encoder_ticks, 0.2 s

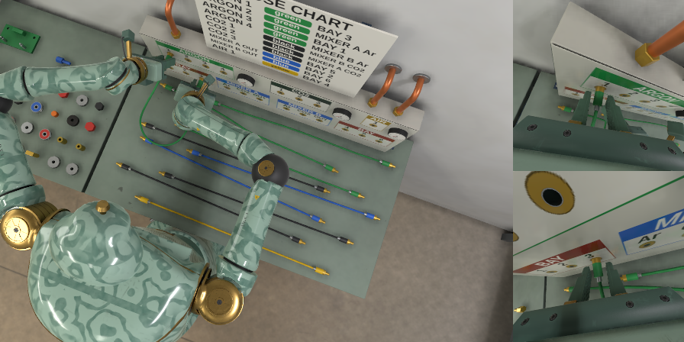R joints 102 6 -107 84 -149 67 -98, 623 59 912, 64 21 -74, 2 -97 -26, 28. L joints 116 42 -103 106 -133 67 -118, 623 147 1027, 65 -20 -74, -1 -97 25, 28. Torso joints 267. Base. Camera 253 -263 2072, 15 5 -99, 35 -94 0
3210,2120,836,3007,357,2816,932,28,3365,2527,876,3259,530,2810,701,28,267,0,0,2048

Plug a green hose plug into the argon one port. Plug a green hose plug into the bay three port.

3208,2119,837,3004,360,2813,930,28,3365,2527,877,3259,533,2810,700,33,267,0,0,2048
